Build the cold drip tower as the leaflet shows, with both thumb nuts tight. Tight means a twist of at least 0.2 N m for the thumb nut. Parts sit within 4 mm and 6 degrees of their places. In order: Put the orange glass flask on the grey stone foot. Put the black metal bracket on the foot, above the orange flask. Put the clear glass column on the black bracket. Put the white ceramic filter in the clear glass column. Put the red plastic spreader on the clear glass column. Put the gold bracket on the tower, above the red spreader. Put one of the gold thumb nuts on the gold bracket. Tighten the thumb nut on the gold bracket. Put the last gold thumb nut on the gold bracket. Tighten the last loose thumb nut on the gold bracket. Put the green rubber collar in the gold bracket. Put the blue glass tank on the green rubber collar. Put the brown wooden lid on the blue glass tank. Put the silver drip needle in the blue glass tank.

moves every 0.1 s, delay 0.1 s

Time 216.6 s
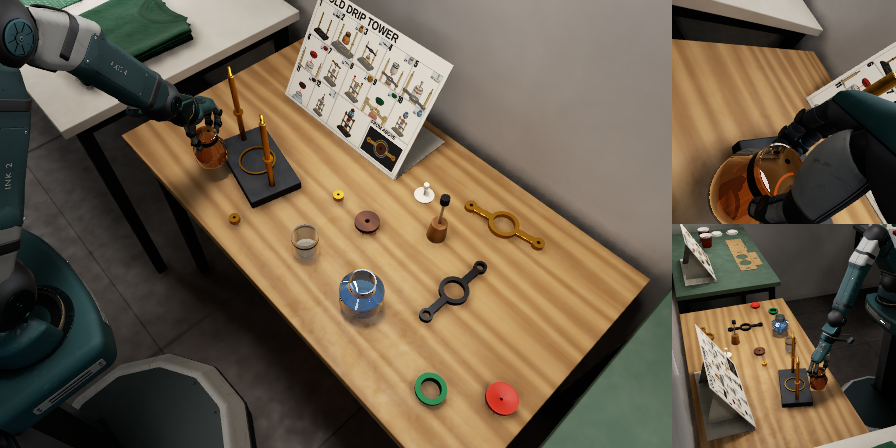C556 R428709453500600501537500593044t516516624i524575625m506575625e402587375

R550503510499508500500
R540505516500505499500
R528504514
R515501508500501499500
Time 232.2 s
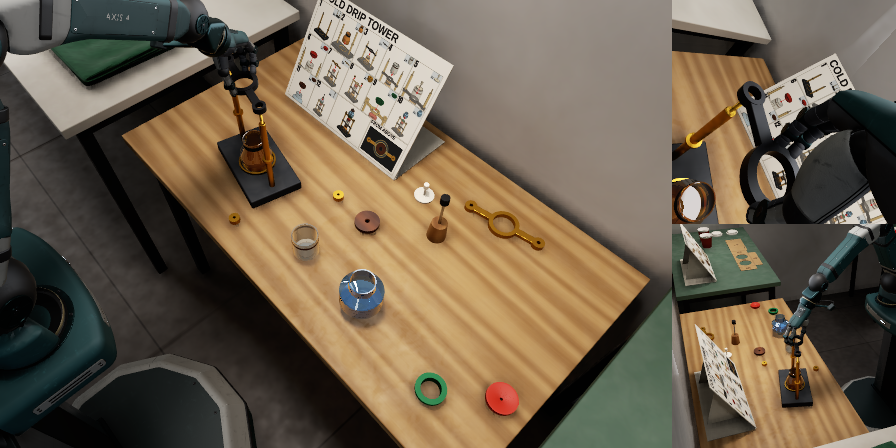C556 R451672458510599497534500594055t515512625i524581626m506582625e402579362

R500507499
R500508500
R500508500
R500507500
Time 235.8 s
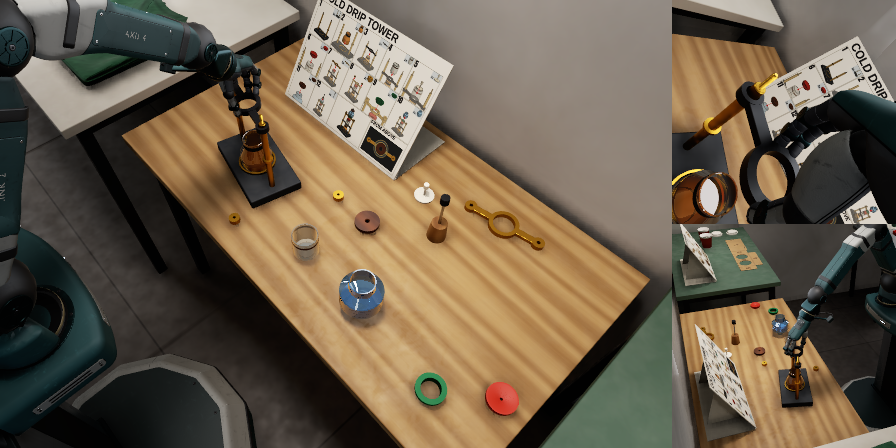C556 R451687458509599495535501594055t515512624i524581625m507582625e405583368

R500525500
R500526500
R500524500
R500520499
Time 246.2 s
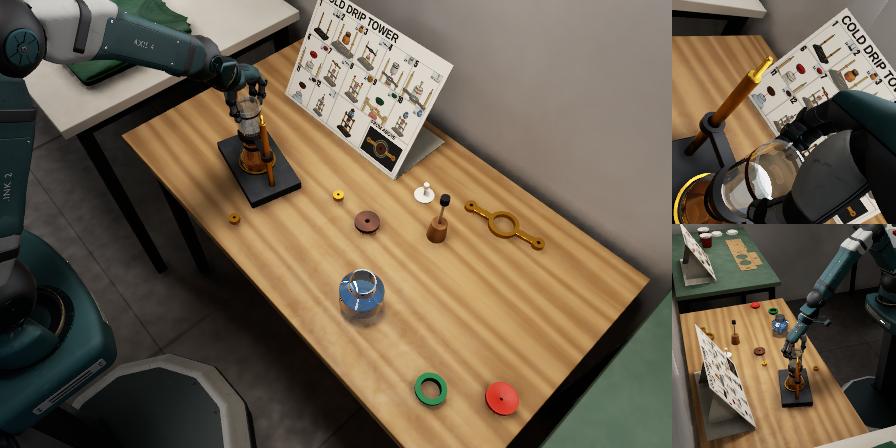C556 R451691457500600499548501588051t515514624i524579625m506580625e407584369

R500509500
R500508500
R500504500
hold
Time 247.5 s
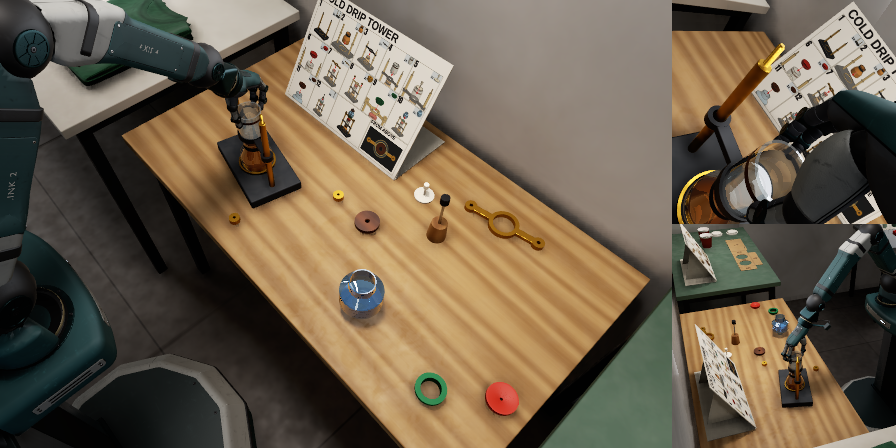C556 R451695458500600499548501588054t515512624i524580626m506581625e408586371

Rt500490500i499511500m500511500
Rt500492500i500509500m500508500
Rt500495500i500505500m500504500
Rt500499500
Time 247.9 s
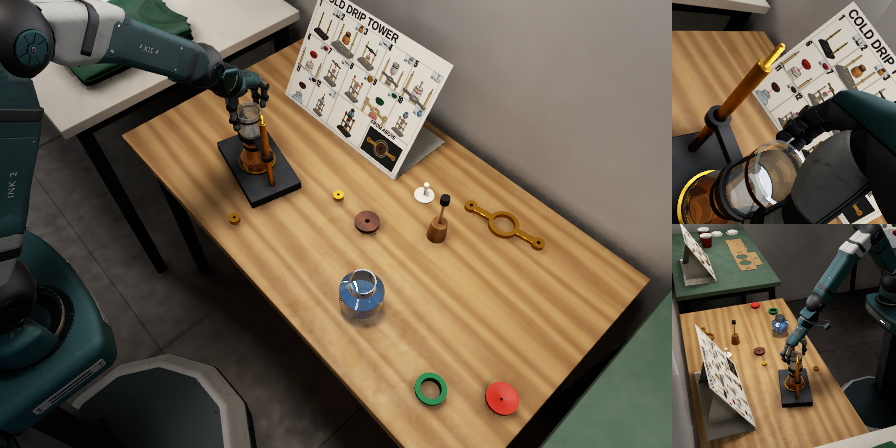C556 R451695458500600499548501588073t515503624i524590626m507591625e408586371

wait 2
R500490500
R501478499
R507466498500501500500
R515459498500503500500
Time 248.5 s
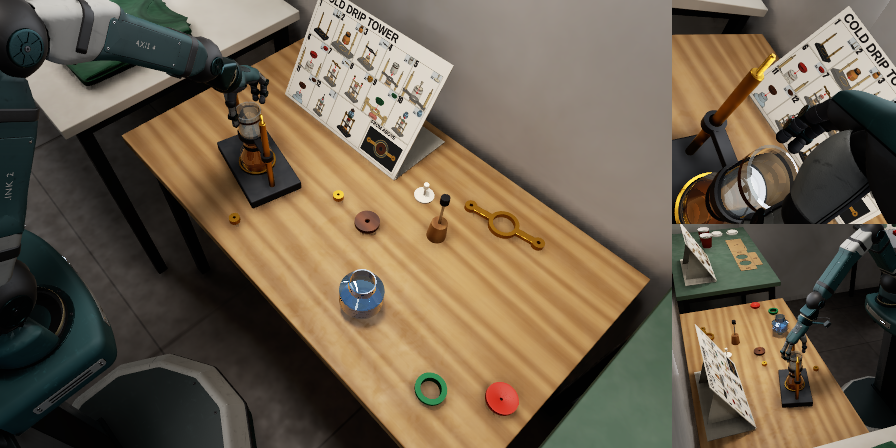C556 R451690457500600499548501588073t515503624i524590626m507590626e406584369

R526458498500505500500
R534462496500506500500
R541472491499507500500
R545483486500508500500
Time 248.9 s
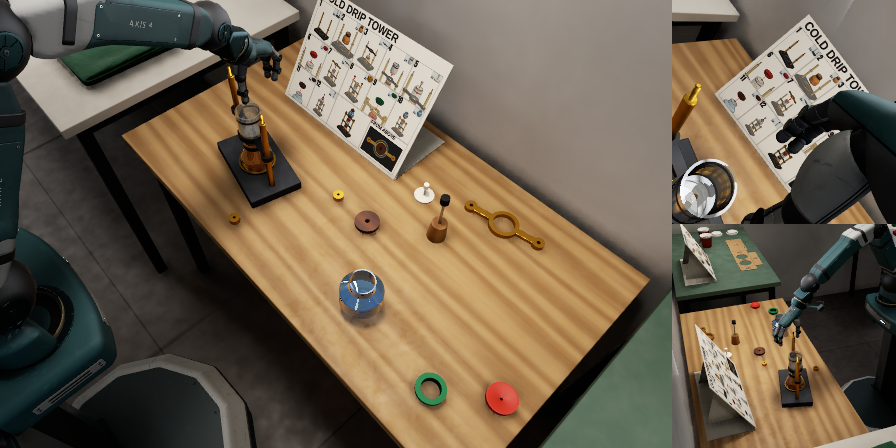C556 R461673456500600499554501584073t515503624i524590626m507590626e407581364

R544501479500509500500
R540517473500509500500
R536527470500508499500
R533531469500508499500
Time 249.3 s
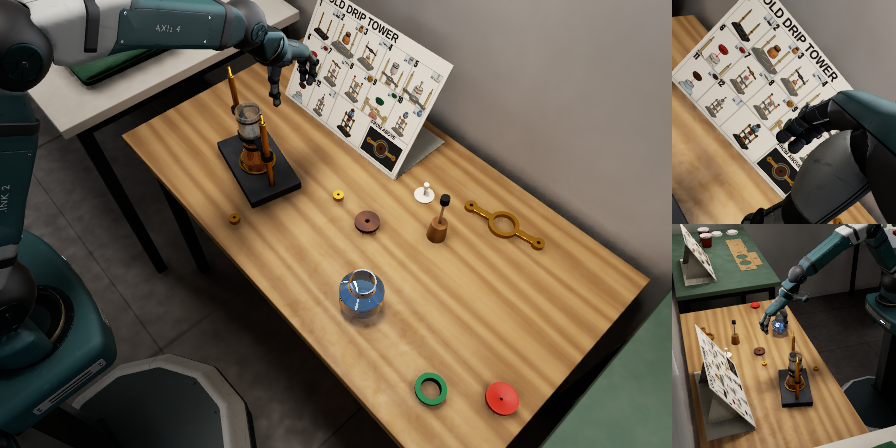C556 R479672448499600499564502577073t515503624i524590626m507590626e413582362

R531533470500508499500
R531533470500508499500
R531533470500508499500
R530532469500508500500
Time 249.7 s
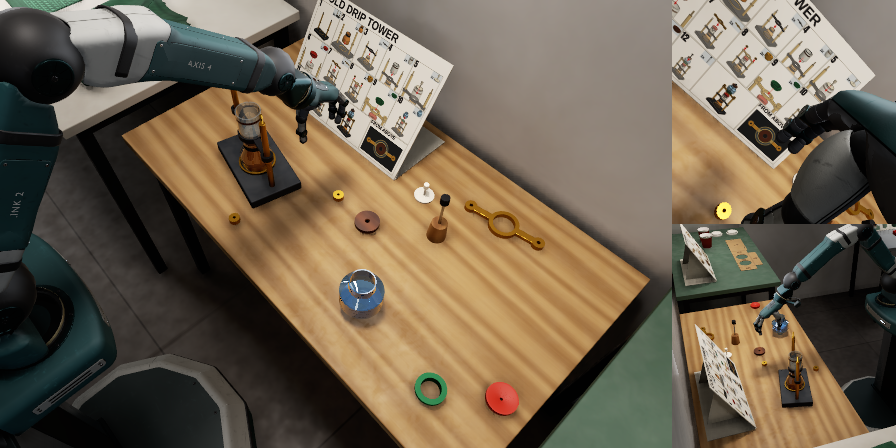C556 R493686435499600499573501568073t515503624i524590626m507590626e420586362

R530533469500508500500
R531533470500507499500
R531533470500507499500
R530532470500507499500
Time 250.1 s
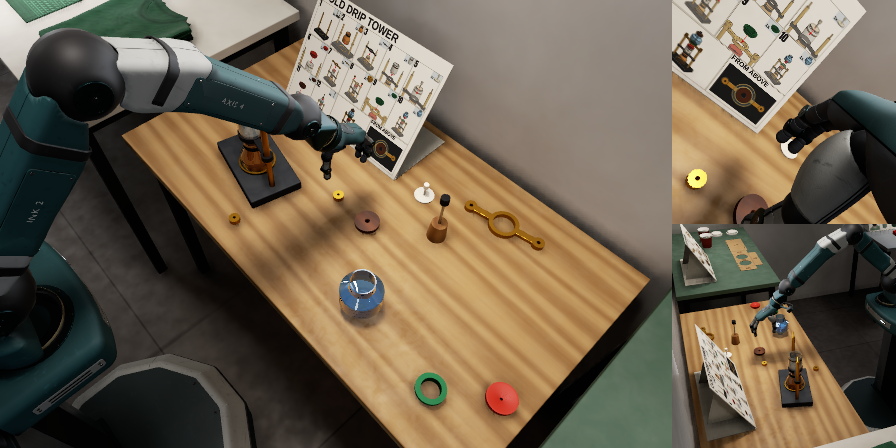C556 R506701423499600500580501559073t515503624i524590626m507590626e430592362

R529530471500507499500
R527527473500507499500
R520521479500505500500
R513514486500503500500
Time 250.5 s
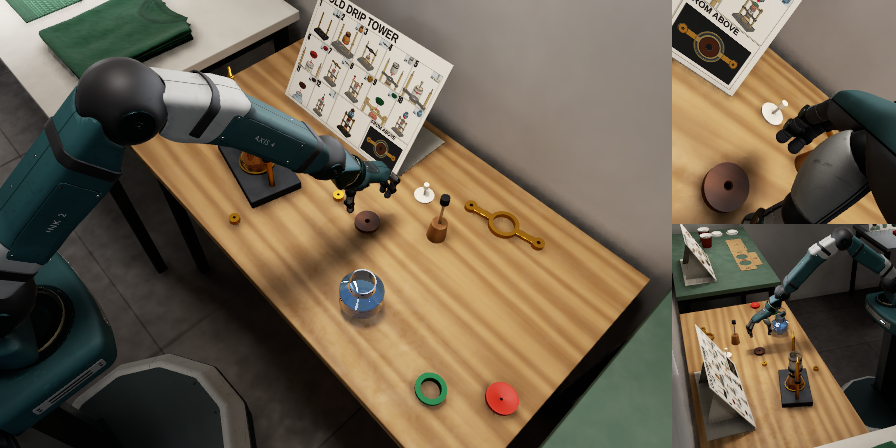C556 R518714411500600500586500551073t515503624i524590626m507590626e440601360

R506507492
hold
hold
hold
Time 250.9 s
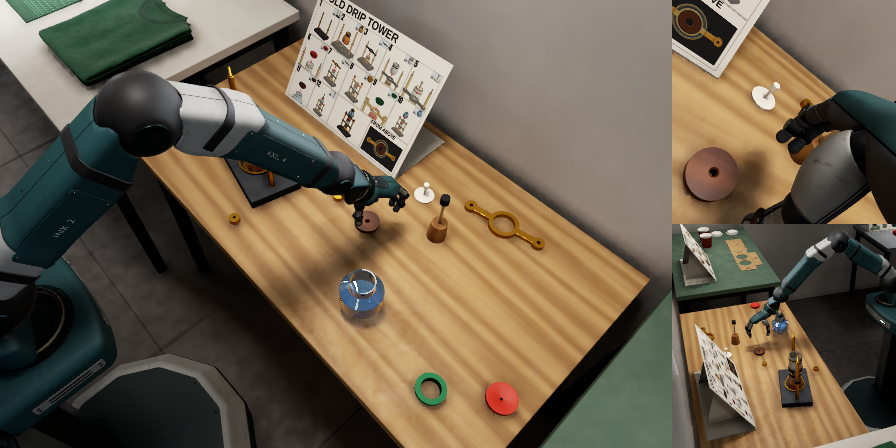C556 R521718407500600500588500548073t515503624i524590626m507590626e443603359

B501500500
B508500500
B522500500
R502501501500500500500 B537500500
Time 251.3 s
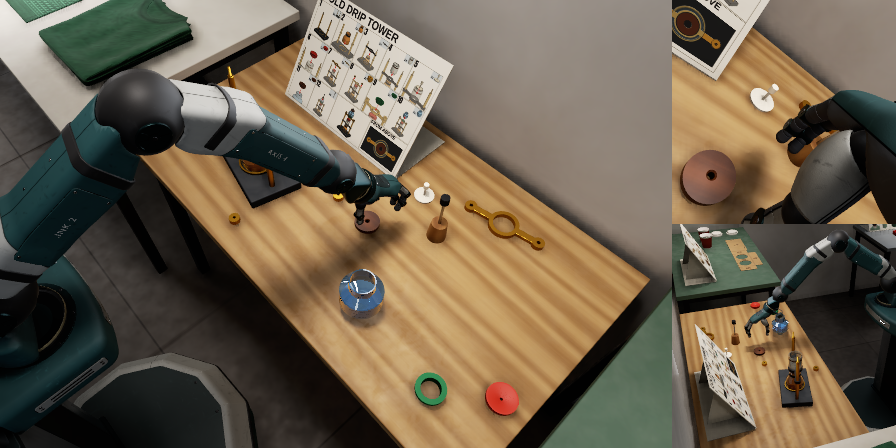C556 R523717408500600500588500548073t515503624i524590626m507590626e444603360

R502502502 B548500500
B554500500
B556500500
B554500500
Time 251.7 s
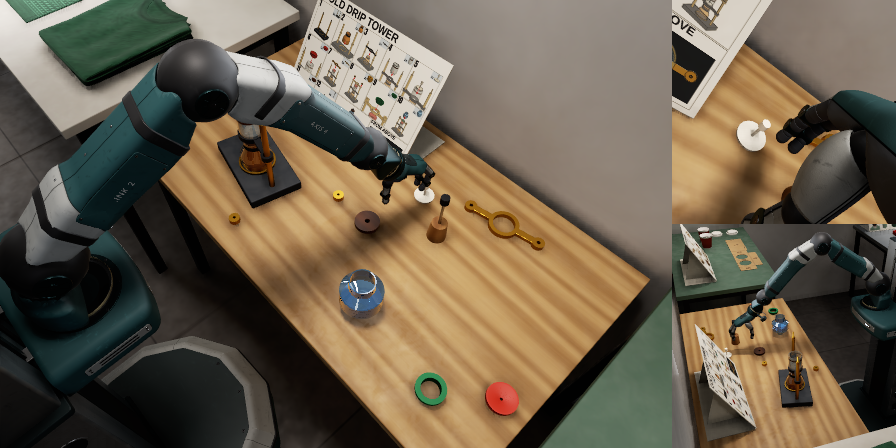C556 R539718423500600500588500548073t515503624i524590626m507590626e458603374

B547500500
B535500500
B520500500
hold
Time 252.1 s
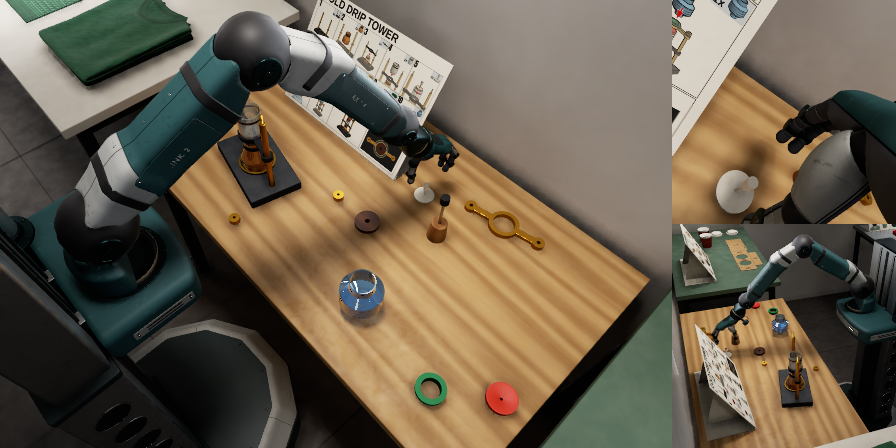C556 R552718436500600500588500548073t515503624i524590626m507590626e472603388

hold
hold
hold
R500509500t500505500i500497500m500495500
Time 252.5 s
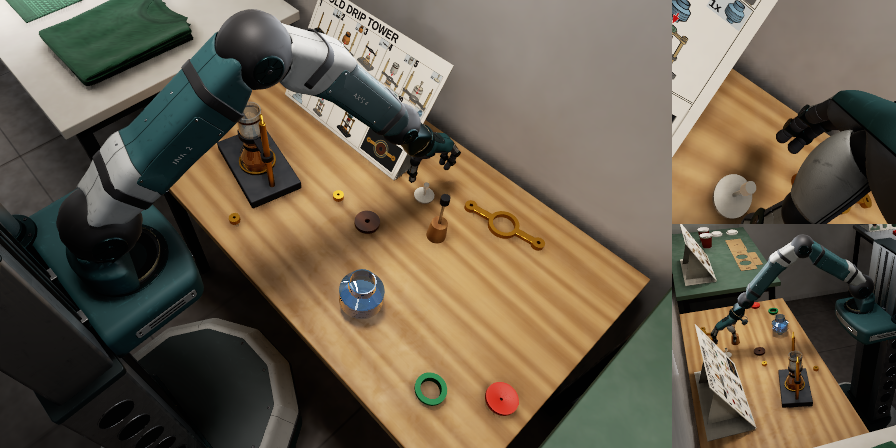C556 R552718437500600500588500548073t515503624i524590626m507590626e473603389

R500516499t500512500i500489500m500488500
R501519500t500512500m500488500
R500519500t500511500i500489500m500488500
R499517500t500510500i500489500m500494500
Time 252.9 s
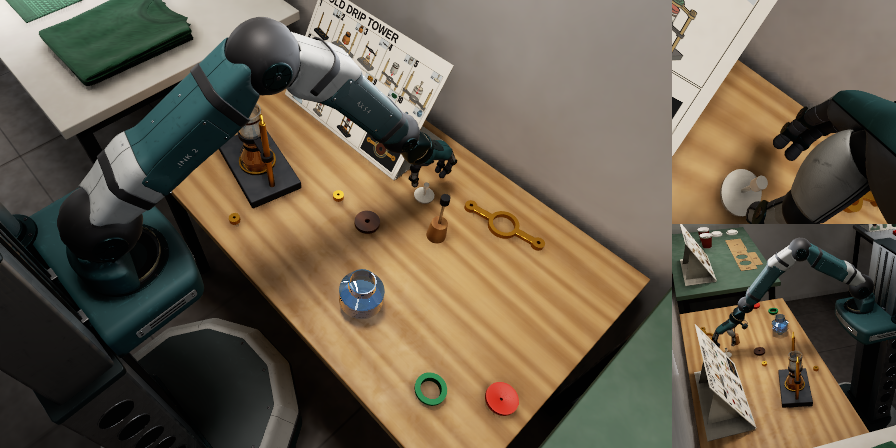C556 R552724436500600500588500548052t515514624i524581626m507579626e476607390

R500513499i500494500m500494500
R500507500t500502500i500495500
Rt500499500m500499500
Rt500503499i499496499m500497499
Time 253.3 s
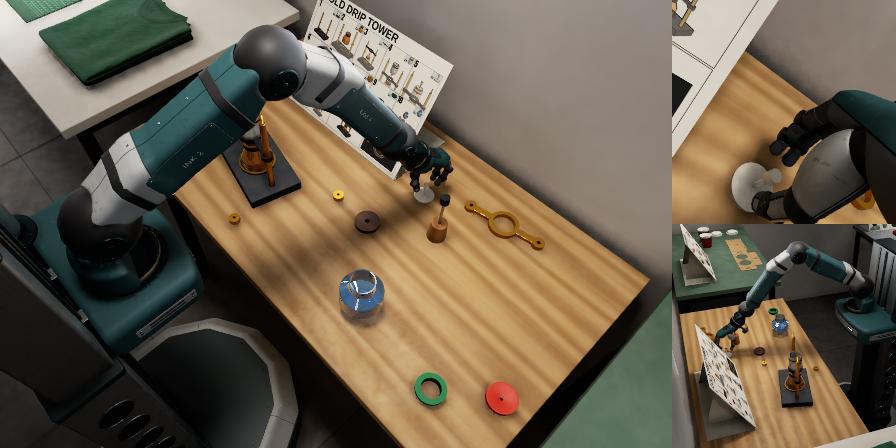C556 R552729436500600500588500548037t515521625i524572626m506572626e477610391

Rt500500499i500499500m500499500
Rt500505500i500494500m500495500
Rm500495500
Ri500494500m500495500
Rt500504500i500494500m500495500
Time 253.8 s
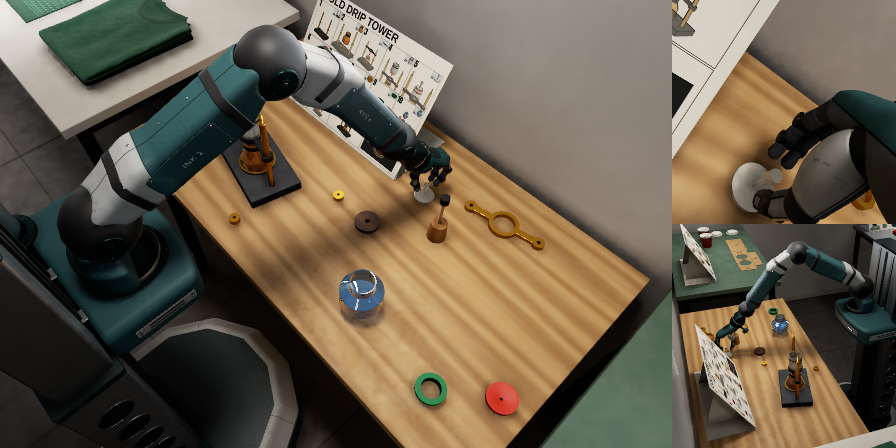C556 R552729436500600500588500548029t515524624i524567626m506568625e477610391

Rt500504500i500494500m500495500
Rt500504500i500494500m500495500
Rt500504500i500493500m500495500
Rt500504500i500494500m500495500
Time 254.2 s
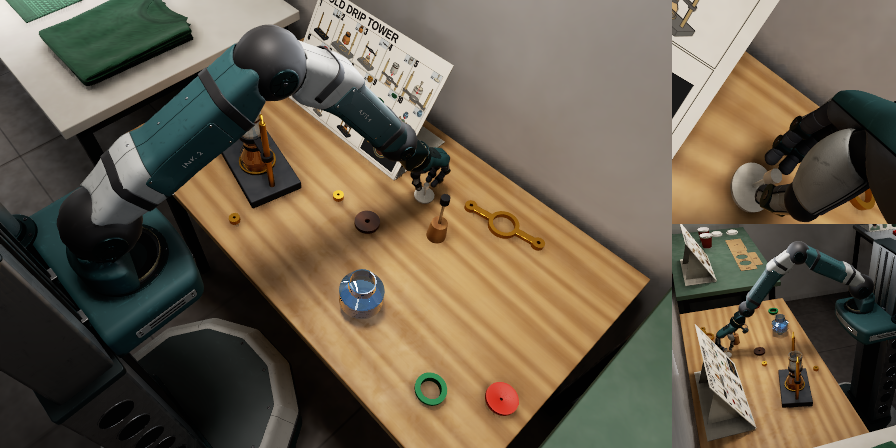C556 R552729436500600500588500548018t515528624i524560626m506562625e477610391

Rt500505500i500493500m500495500
Rt500505500i500494499m500494500
Rt500505500m500494500
Rt500502499i499497499m500499499
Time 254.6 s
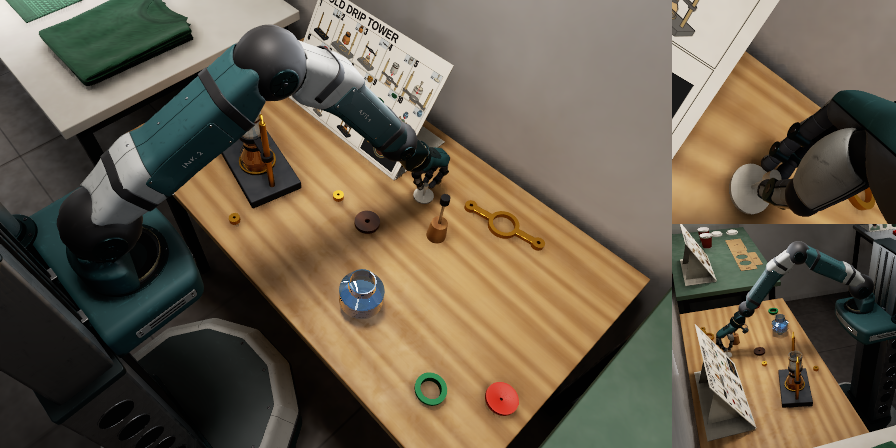C556 R552729436500600500588500548007t515533625i524553626m506557626e477610391

Rt500507498i499497499m500497498
Rt501512496i498495498m499495496
Rt501514496i498494498m499494497
Ri498493498m499493497
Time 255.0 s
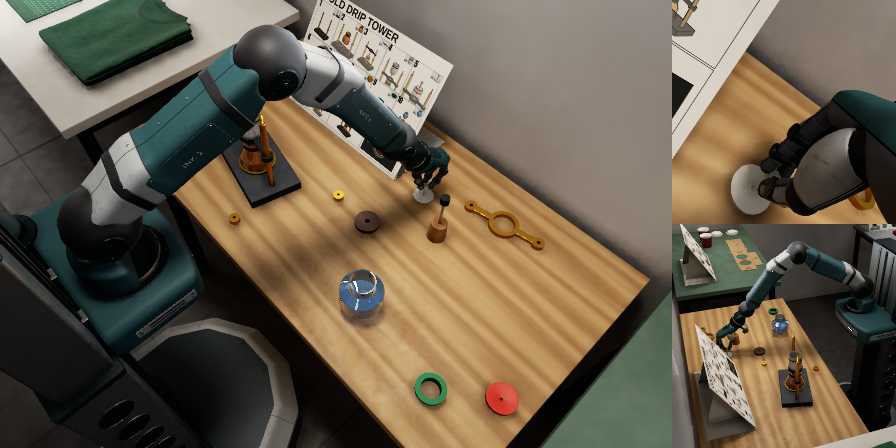C556 R552729436500600500588500548005t515534624i524551625m507556625e477610391

hold
hold
Rm500492496
R500499500
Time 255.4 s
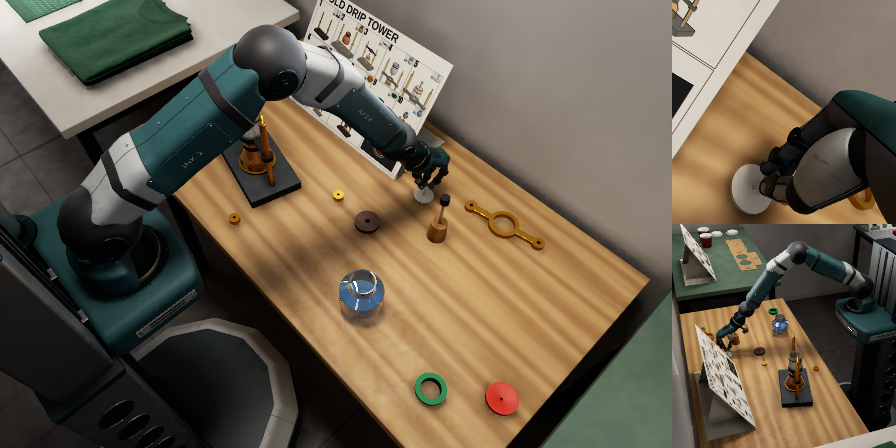C556 R552729436500600500588500548002t515535624i524549625m506556626e477610391

R499490500
R497479501
R486469503500498500500i499496498
R473465507500497500500
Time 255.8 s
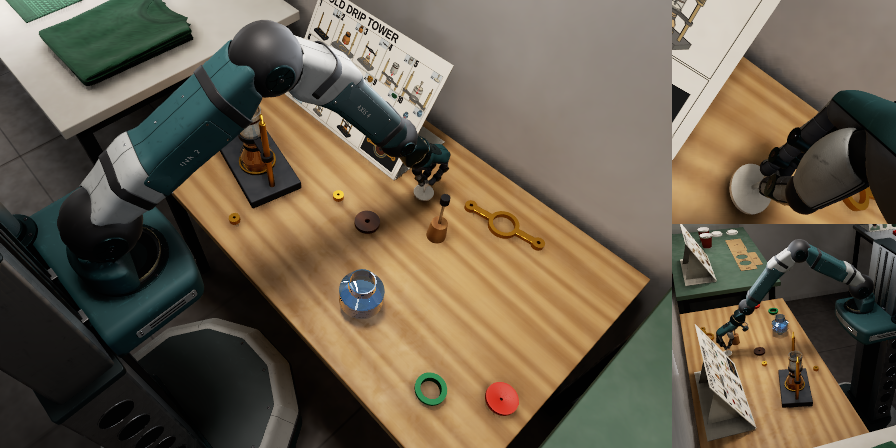C556 R552724437500600500588500548002t515535624i524549625m506556625e476607390

R463466510500495500500
R458469511500494501500i499499499
R456471512500494501500
R456471512500493501500
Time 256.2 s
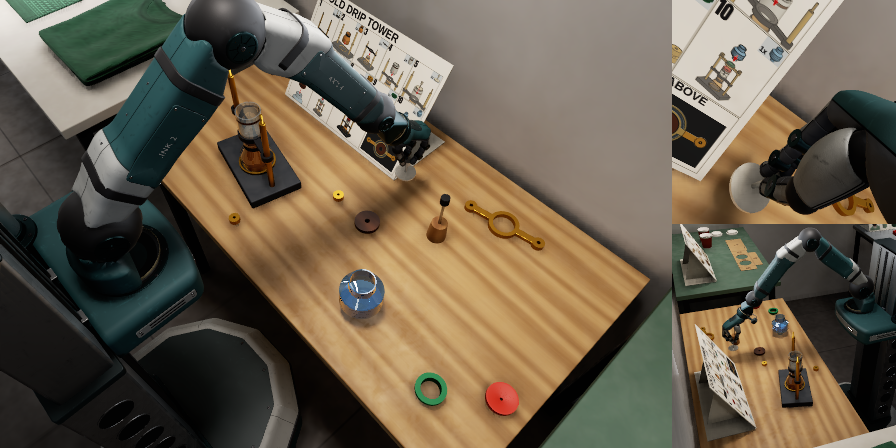C556 R537710440501600500584499554002t515535624i523547624m506556625e464593388

R455471512499493501500
R455471513500492501500
R454471513500492500500
R454472513500492501500
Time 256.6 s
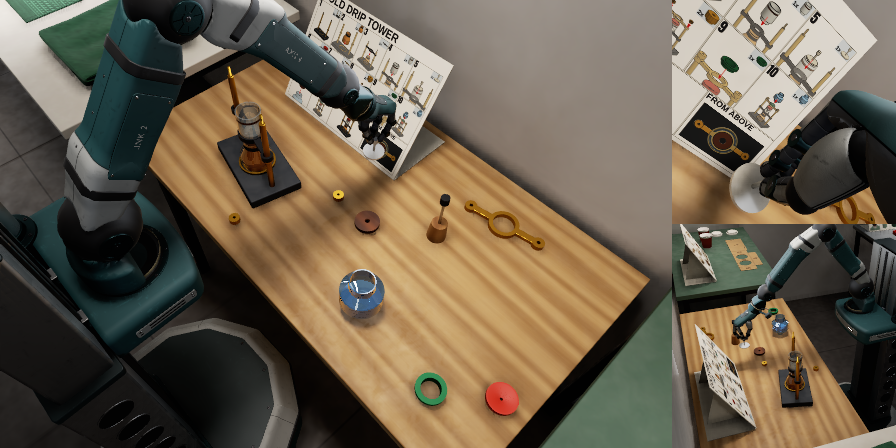C556 R518697445501600500578499563002t515535624i523547624m506556625e449582385

R454472513500492501500t501513496i500501500
R455472514500491501500
R454471514499490501500
R453472513499490501500
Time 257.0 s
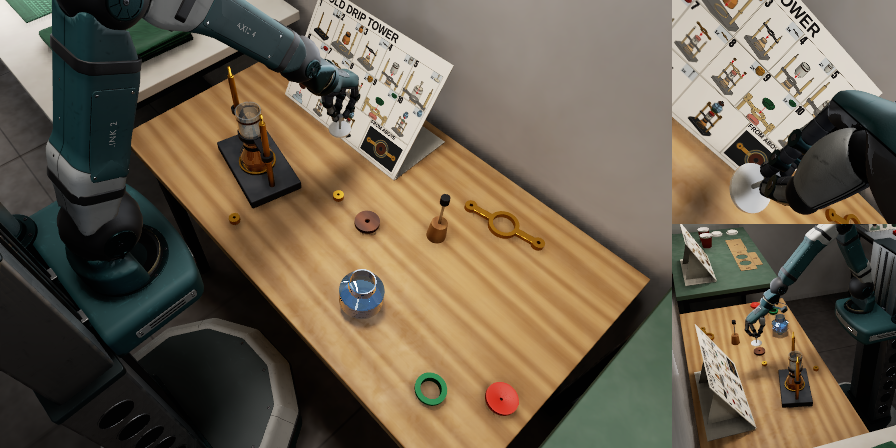C556 R499685450501600500570499572002t515535624i523547625m506556625e435575379

R452475513500490501500
R450479512500490501500
R447488511500489501500
R445496509500488500500
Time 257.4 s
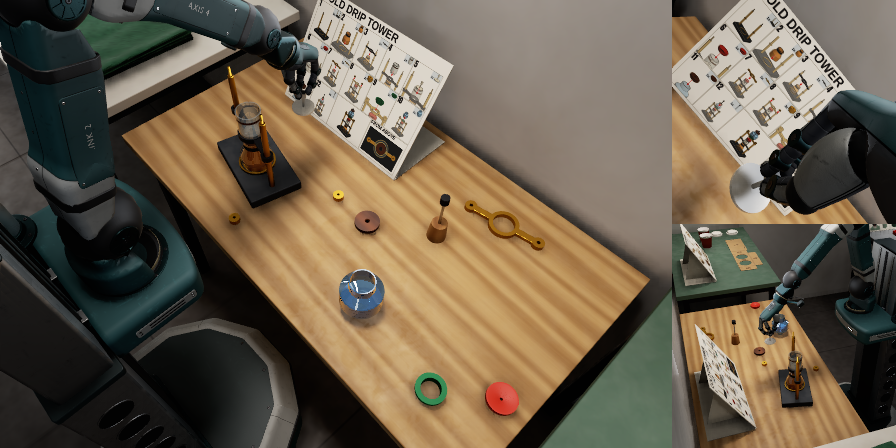C556 R479674454500600500558500581002t515535624i523547625m506556625e424570371

R447503507500488500500
R451508506500489501500
R462508505500492501500
R474506504500494501500
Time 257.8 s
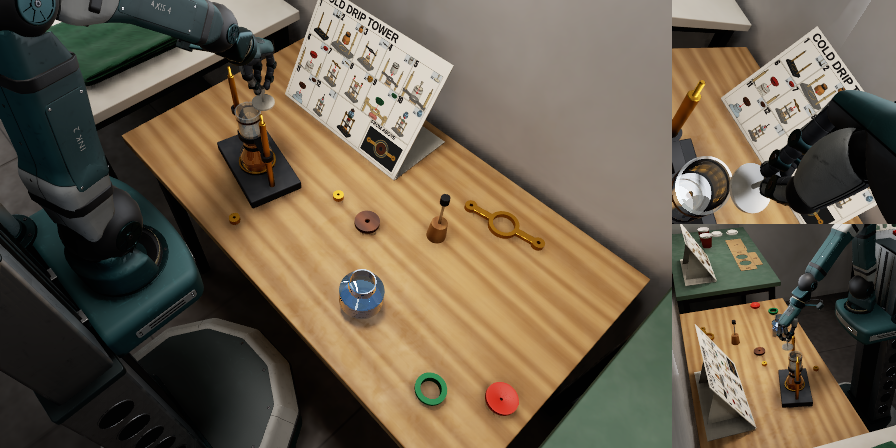C556 R458675457501600500543500590002t515535624i523547625m506556625e418569366

R485503502m499491495
Rt501509497i501502500m499493496
hold
Rm500493497
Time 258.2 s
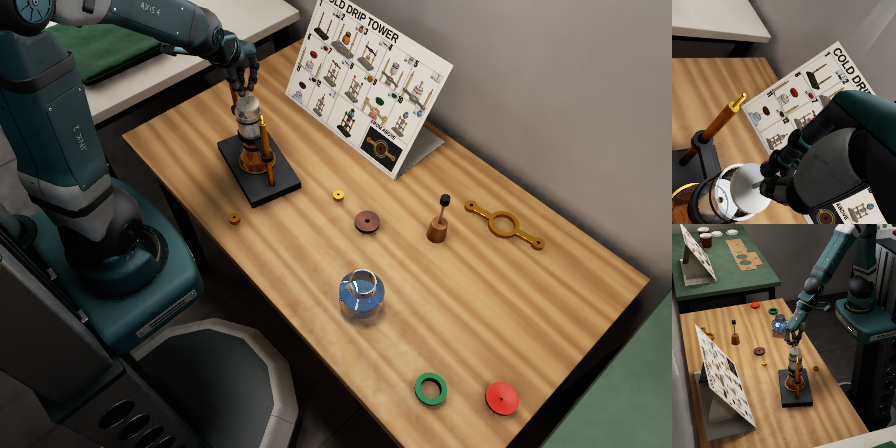C556 R452676458500600500538500592002t515535624i523547625m506556625e417569366

hold
hold
R499505501
R499510501500501501500t501510497m500492496
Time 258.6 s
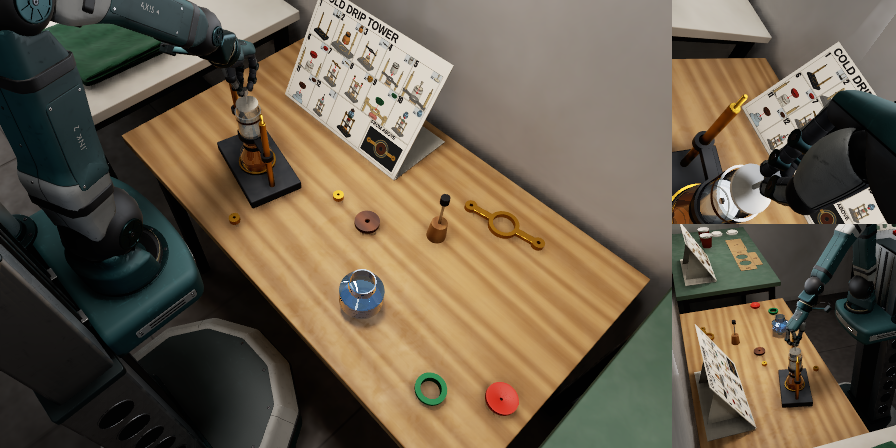C556 R451676458500600500538500592002t515535624i524547625m506556625e417569366

R500511501
R501510500t501511497
R500510500
R500509500
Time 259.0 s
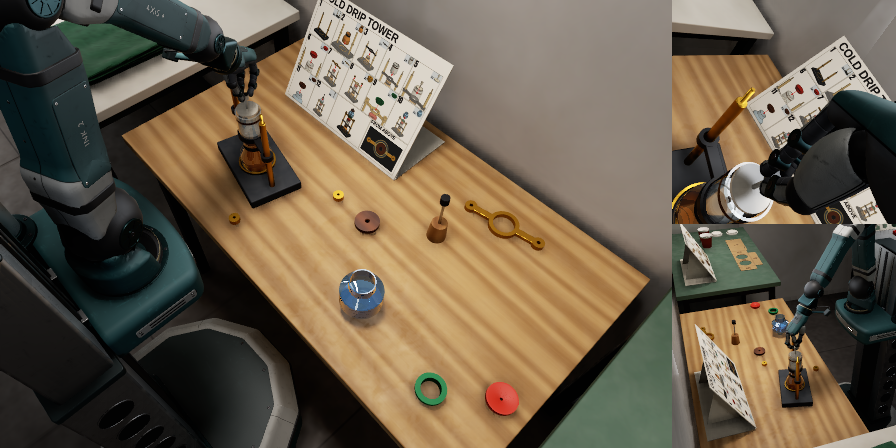C556 R451681458499600500539501592002t515535624i524547625m506556625e419570369

R500509500t501511496
R500509500t501512496m500491495
R500510500i500501500
R500510500
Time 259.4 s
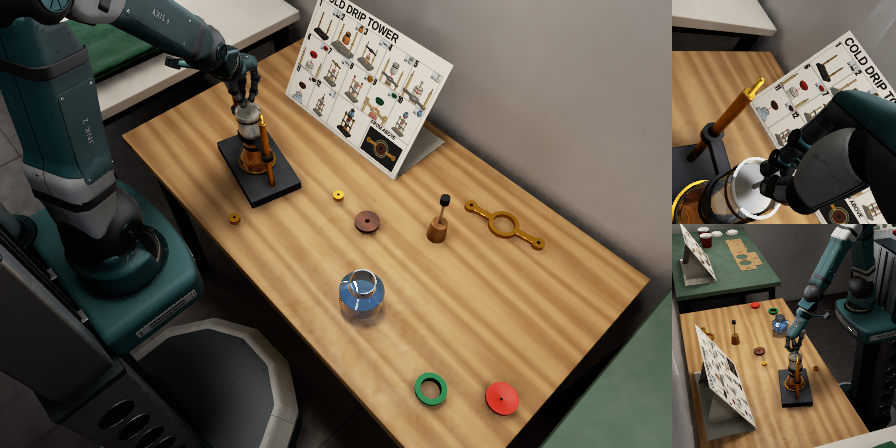C556 R451685458499600500539501592002t515535624i524548625m506556625e420570372

R500509499m499491496
R500509499
R500509500t501510496m499492496
R500509500t500509497m499491496
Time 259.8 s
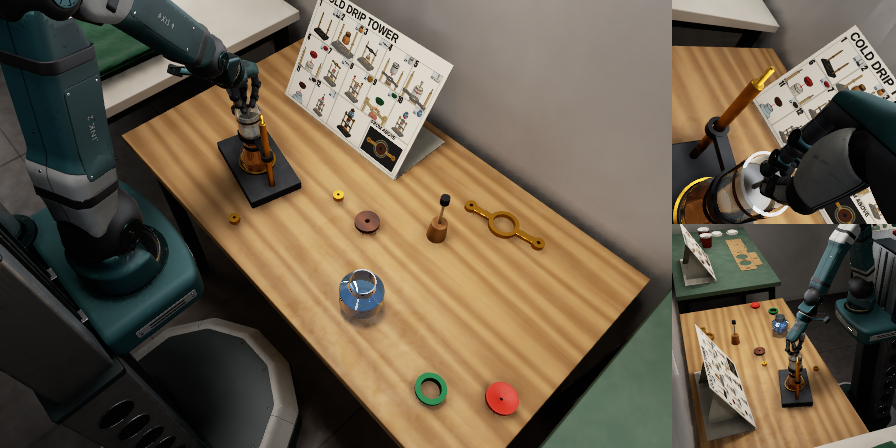C556 R451689458499600500539501592002t515535624i523548625m507556625e421571376

R500505500
Rm499492496
Rt501511496
Rt501511497m500492496
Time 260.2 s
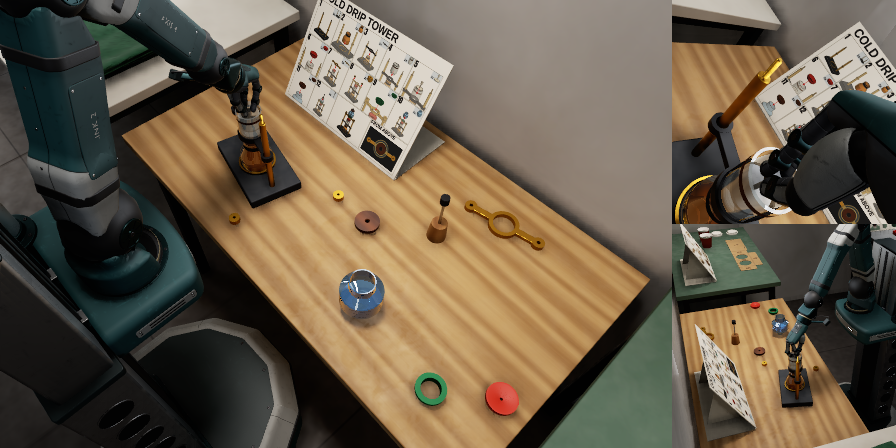C556 R451691458499600500539500592002t515535624i523547625m506556625e422572377

hold
Rt501508497m500494497
Rt500503499i500501500m500498499
Rt500499500m499501500
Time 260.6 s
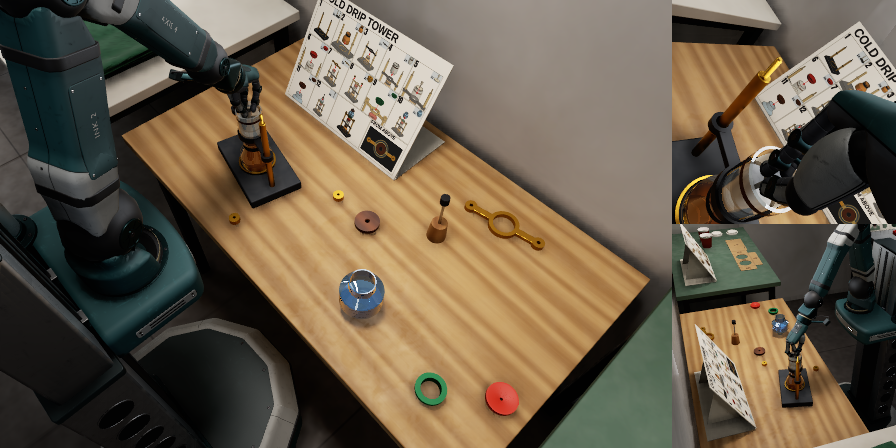C556 R451692458499600500539500592002t515535624i523547625m506556625e422572377

Rt500497500i500504501m499503500
Ri501505502m500503500
Ri501506502m500502500
Rm500502500
